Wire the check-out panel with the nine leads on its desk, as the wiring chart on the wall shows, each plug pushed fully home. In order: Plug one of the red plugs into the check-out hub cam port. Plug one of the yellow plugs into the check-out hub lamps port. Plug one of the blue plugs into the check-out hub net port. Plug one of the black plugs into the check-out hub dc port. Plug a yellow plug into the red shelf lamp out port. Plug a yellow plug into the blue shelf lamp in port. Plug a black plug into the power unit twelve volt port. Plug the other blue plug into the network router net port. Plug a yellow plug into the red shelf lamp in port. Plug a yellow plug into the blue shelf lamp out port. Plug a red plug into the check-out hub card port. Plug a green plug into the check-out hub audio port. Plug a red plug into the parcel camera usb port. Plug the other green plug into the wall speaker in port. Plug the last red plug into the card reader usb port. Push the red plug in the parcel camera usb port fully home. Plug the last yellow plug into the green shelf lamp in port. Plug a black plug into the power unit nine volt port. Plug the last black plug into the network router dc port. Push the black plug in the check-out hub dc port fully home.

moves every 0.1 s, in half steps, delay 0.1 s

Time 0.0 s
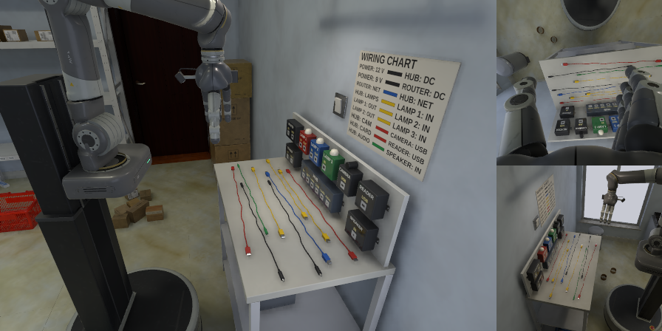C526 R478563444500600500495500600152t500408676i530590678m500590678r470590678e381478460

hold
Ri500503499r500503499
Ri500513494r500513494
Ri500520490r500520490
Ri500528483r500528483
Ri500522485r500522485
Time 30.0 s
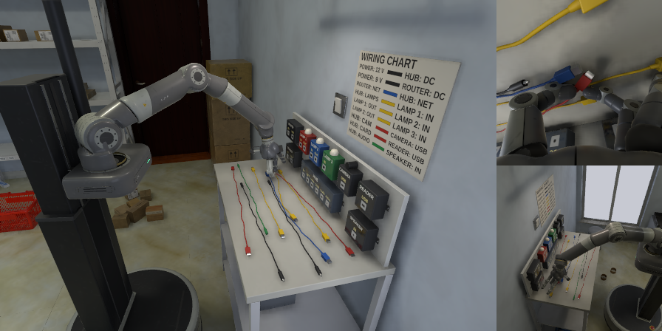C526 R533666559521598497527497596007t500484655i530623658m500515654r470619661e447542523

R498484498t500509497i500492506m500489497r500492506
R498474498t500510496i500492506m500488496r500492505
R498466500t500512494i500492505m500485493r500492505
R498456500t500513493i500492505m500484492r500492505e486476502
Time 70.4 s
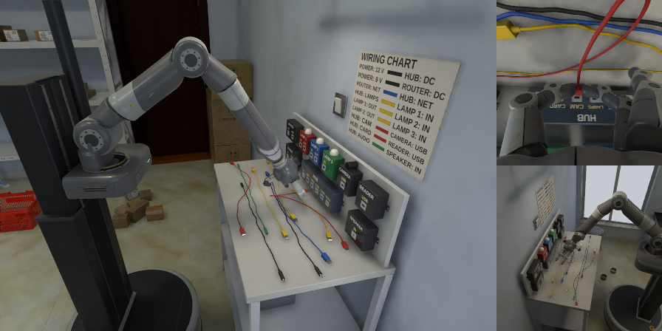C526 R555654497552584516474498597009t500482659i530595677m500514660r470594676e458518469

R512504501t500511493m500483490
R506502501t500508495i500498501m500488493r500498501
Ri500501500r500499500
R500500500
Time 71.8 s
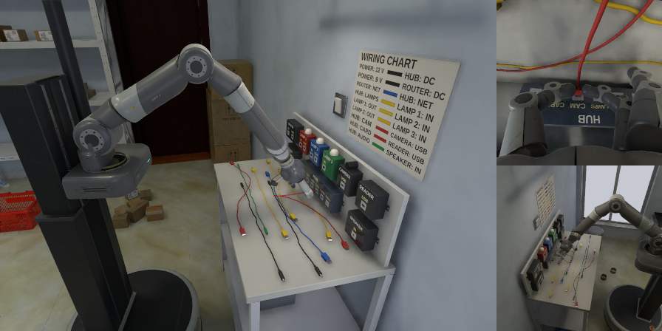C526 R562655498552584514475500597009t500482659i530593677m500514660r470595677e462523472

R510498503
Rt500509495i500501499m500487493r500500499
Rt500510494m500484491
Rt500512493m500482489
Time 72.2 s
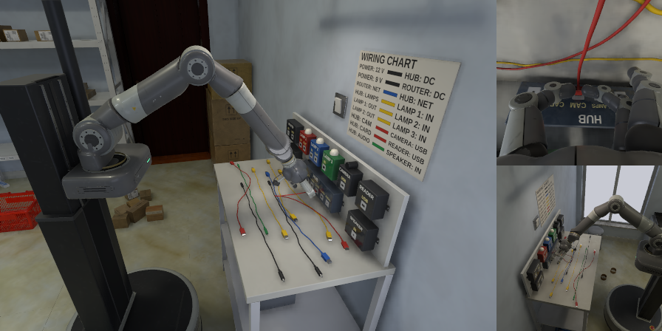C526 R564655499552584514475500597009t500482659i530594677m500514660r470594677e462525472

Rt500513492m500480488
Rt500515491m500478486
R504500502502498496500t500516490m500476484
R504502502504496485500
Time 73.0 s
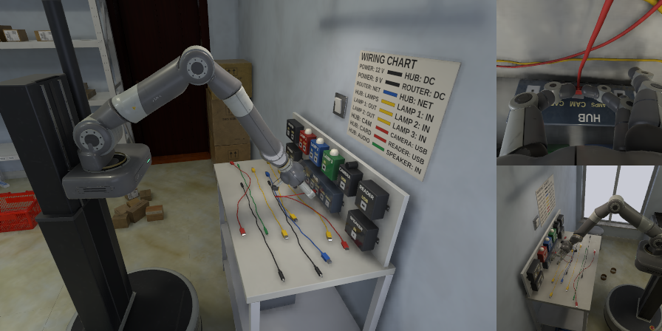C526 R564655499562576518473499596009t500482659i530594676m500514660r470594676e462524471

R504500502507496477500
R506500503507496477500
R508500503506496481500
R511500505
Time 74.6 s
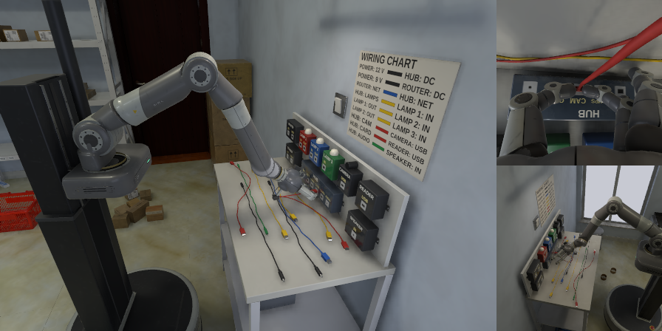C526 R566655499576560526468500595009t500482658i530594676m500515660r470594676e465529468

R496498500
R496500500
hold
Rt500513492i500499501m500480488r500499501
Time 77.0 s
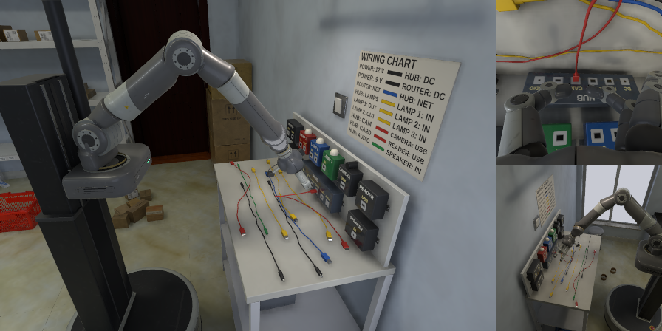C526 R557642498550584521472493596022t500476658i530621660m500521660r470624658e456515459

R500500500
hold
hold
hold
R502504500500502496500m500501500
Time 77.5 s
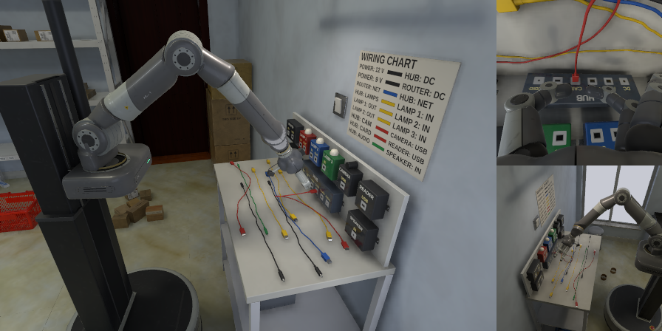C526 R557642498550584521473493596022t500476658i530624658m500521660r470623658e456515459

R506508501501502492500
R509514505504504483500
R513520505505506477500
R515526506505506473500
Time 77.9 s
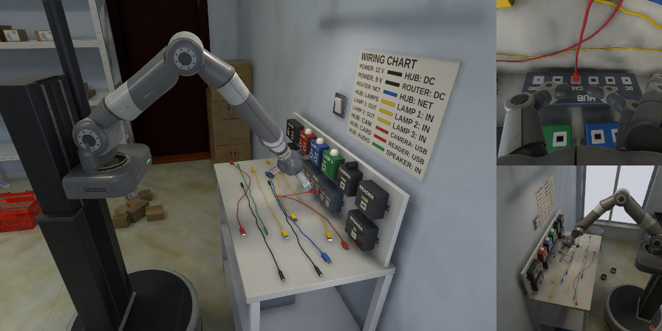C526 R559644498555581521474493596023t500476658i530624658m500522660r470623658e456515462

R517526506505506471500
R515524504505506471500
R512520503503504477500
R508520501502502486500
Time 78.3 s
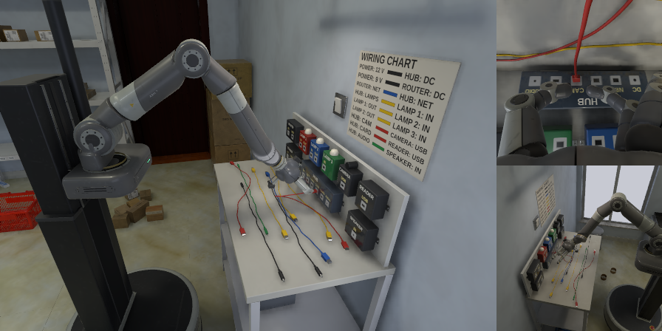C526 R562649499571567521477494597023t500476658i530624658m500522660r470623658e459520474

R508522501501502490500
R506522501
R506518503
R504512502
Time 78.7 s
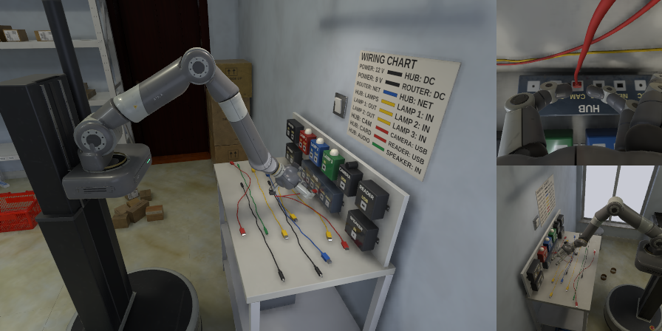C526 R564654500576562521478495597023t500476658i530624658m500522660r470623658e462526478

R502506500
R500502500
hold
hold
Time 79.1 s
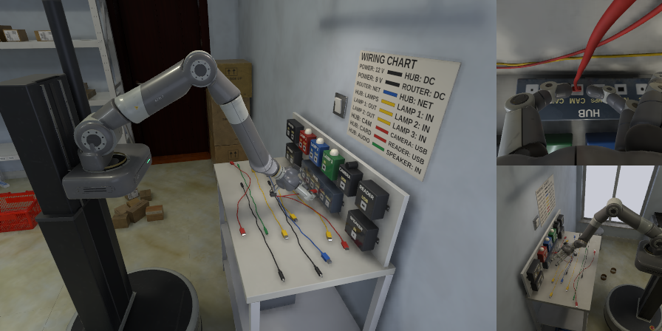C526 R565655500576561521478495597023t500476658i530624658m500522660r470623658e463528478

Rt500505499m500495500
hold
Rt500505500m500495500
Rt500499500m500495500
Rm500495500
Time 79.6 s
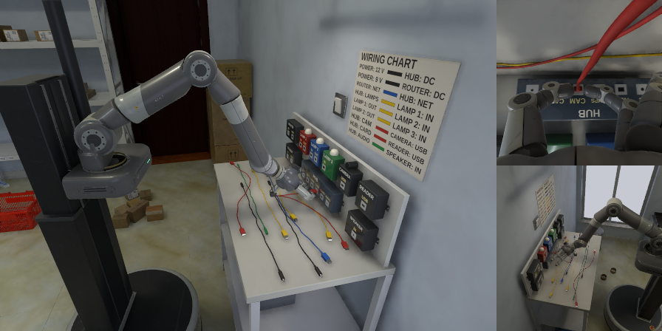C526 R565655500576561520478495597014t500480658i530624658m500517660r470623658e463528478

Rm500495500
Rm500495500
Rm500495500
Rm500495500
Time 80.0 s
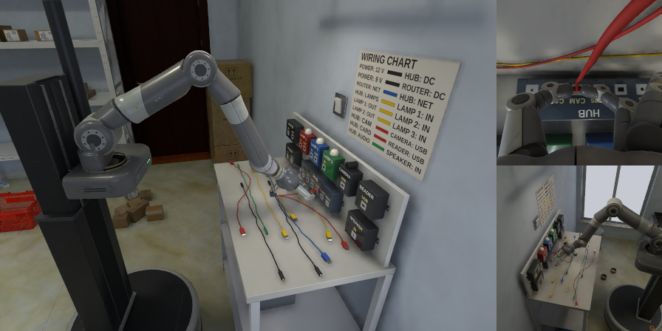C526 R565655500576561521478495597011t500478658i530624658m500512660r470623658e463528478

Rt500503499m500498498r500501499
Rt500509496i500498502m500490493r500499501
Rt500515492i500494505m500482487r500495504
Rt500517491i500491508m500477484r500492507
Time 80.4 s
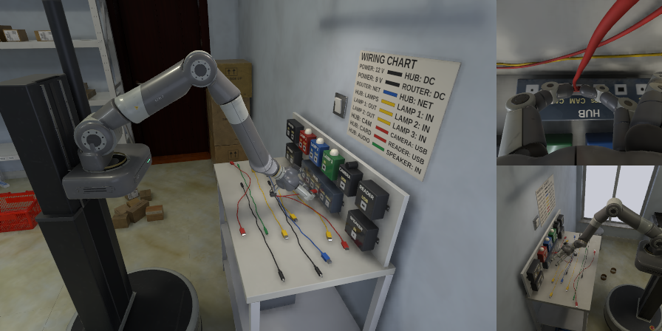C526 R565655500576561520478495597009t500478658i530623659m500511660r470622659e463528478

Ri500491507r500491507
Rt500518490i500492506m500476483r500492506
Ri500494504r500492506
Ri500498502r500493505
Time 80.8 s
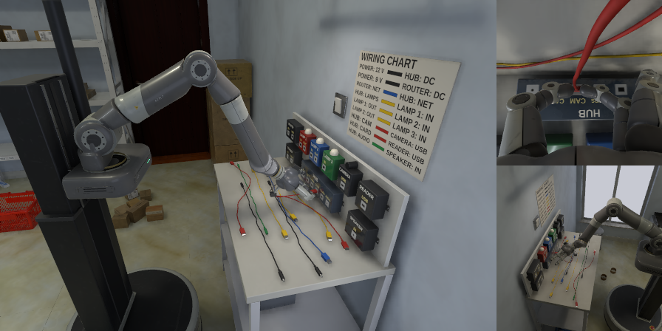C526 R565655500576561520478495597009t500479659i530610669m500511660r470612667e463528478

hold
Rm500475483r500499501
Ri500507495r500506496
Ri500510493
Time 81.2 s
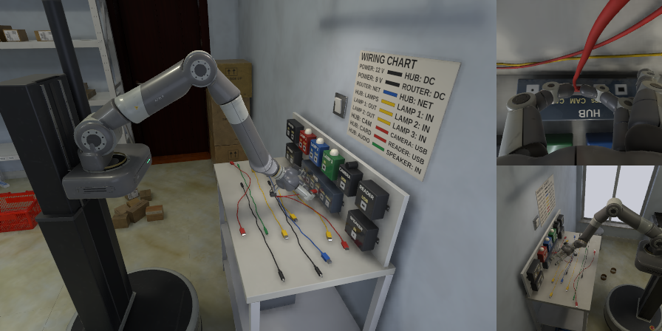C526 R565655500576561520478495597009t500479659i530608670m500511661r470608670e463528478

Ri500510493
Ri500508493r500505496
Rr500505496
Ri500505496r500505496
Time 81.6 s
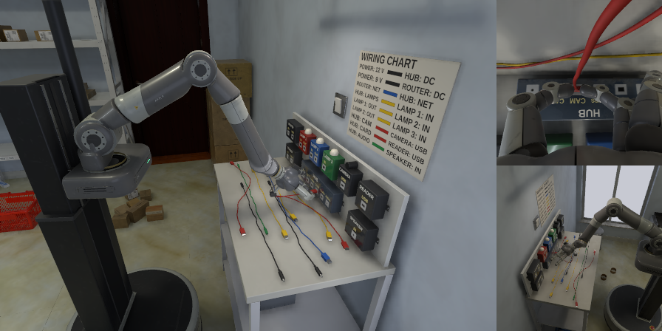C526 R565655500576561520478495597009t500479659i530617663m500511661r470613667e463528478

Rr500505496
hold
hold
hold
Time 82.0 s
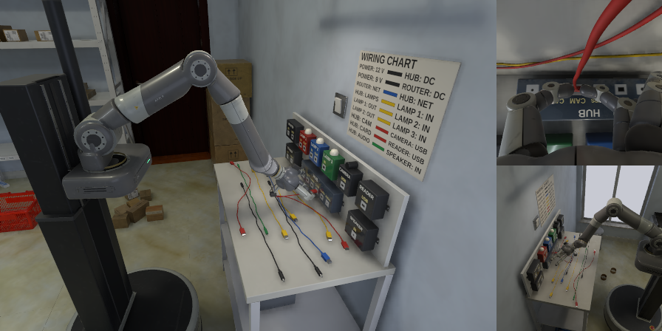C526 R565655500576561520478495597009t500479659i530621660m500511661r470615666e463528478

Ri500505495r500505496
hold
Rr500505496
Ri500505495r500505496
Rr500505496
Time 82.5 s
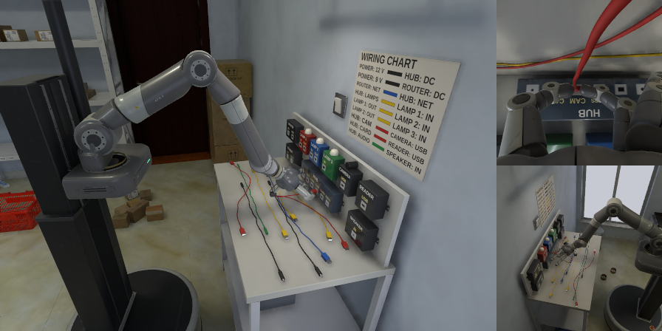C526 R565655500576561520478495597009t500479659i530623659m500511661r470619662e463528478

Rr500505496
hold
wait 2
R504500502
R506500503
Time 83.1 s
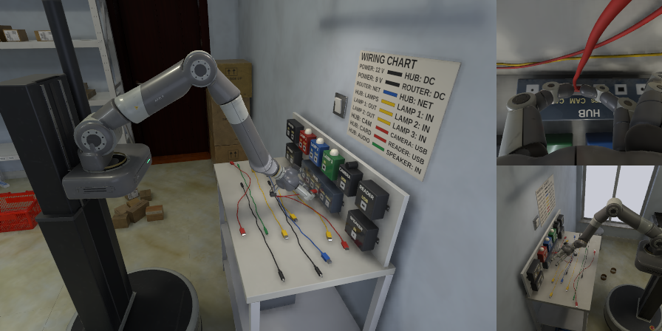C526 R565655500576561520478495597009t500479659i530624658m500511661r470622659e463528478

R510500503
R513498505
R515498504
R517496504
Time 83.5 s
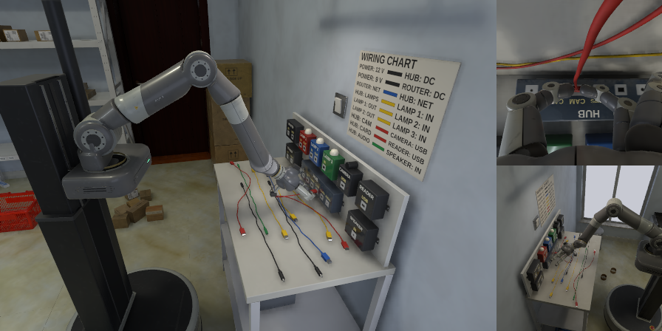C526 R565655500576562520478495597009t500479659i530624658m500511661r470622659e463528478

R519498504
R519498504
R519498504i500505495r500505495
hold
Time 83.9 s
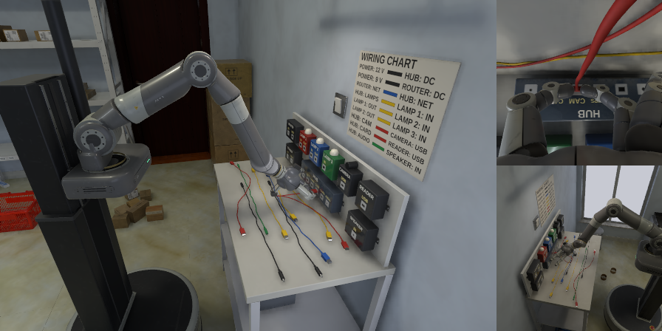C526 R566655500576562520478495597009t500479658i530624658m500512661r470622659e463528479

R512498503
R506500501r500505495
R500502498
R496504497
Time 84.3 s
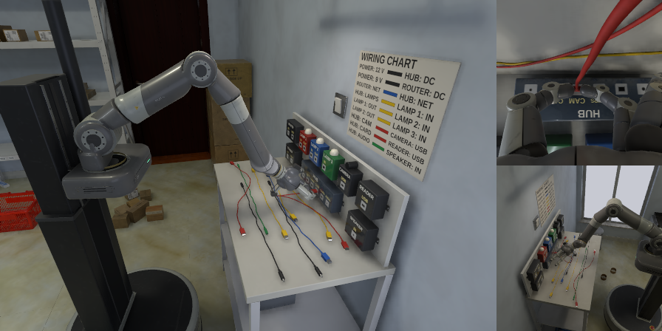C526 R566655500576561520478495597009t500479658i530625656m500511661r470624658e463528479

R496504497
hold
hold
R498504498t500509495i500502498m500486492r500502498
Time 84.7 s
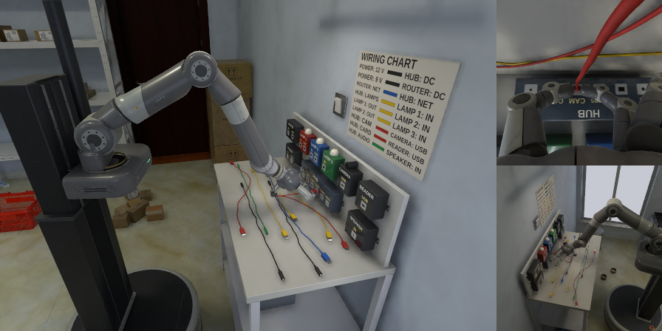C526 R566655500576561521478495597009t500480659i530625656m500512661r470625657e463528478

R500502498t500500499i500501500m500499500r500501500
Rt500498500m500501500
R500500498t500497500m500503500
R496490498t500495500i500499501m500504500r500499501
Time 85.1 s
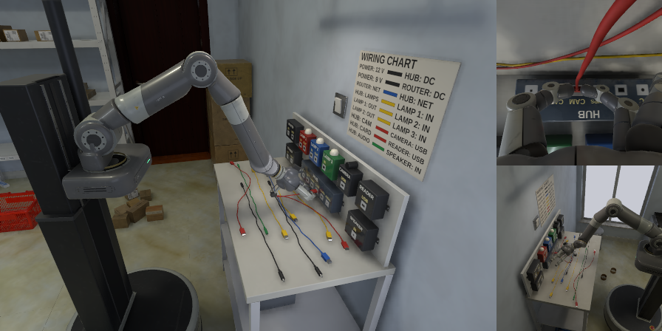C526 R565656500576561521478495597010t500479658i530625656m500512661r470624657e463528478

R490480497500500502500t500493500m500511499
R485476496499498506500t500497500i500500501m500509499r500500501
R485474496497498512500t500501500m500506499
R486474498496496521500m500501500
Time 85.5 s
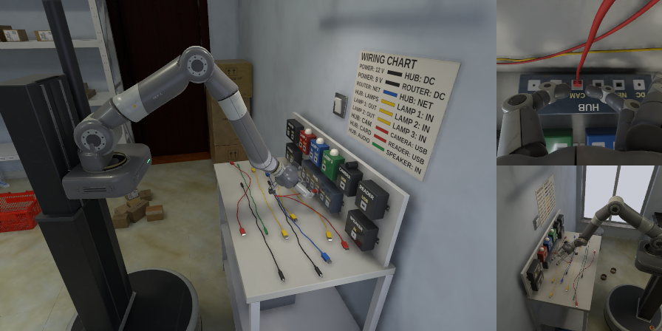C526 R563652499574564521477495597025t500474658i530625656m500521660r470625657e461524477

R485472496495494525500
R487470492495494527500r500501499
R485472494495494527500
R487476495495496523500
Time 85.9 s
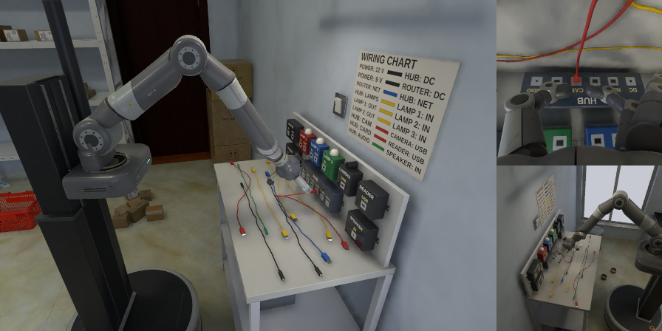C526 R559646498561577521475494597022t500476658i530624658m500522660r470623658e457517469

R492480497496496519500r500502498
R494488499499498512500
R498492496501500508500
R498496500501498506500
